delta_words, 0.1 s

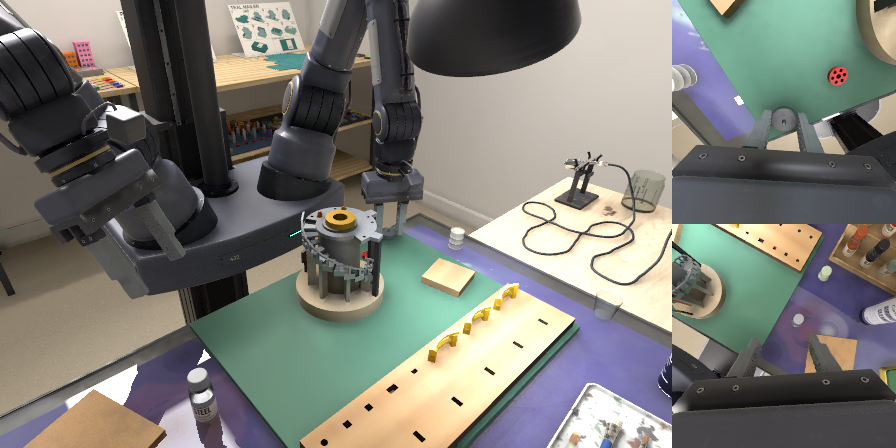R -202 289 395, 41 91 -10, -26 0 -97, 61. L 108 457 755, 0 100 0, -98 0 -18, 33. Base. Camera 488, 0 51 86, 100 0 0

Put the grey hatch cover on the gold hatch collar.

L up 9 close 2 B500500500
